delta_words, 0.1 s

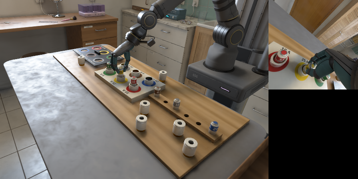R -41 326 692, 0 100 -1, -94 0 -34, 14, tips 14 25 104, 21 51 106, 5 51 105. Base. Camera 408, 2 52 86, 100 -4 0

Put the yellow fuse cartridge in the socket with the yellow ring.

R right 1 down 11 tipaway 0 close 13t502523491i497487495m500490495 B500500500
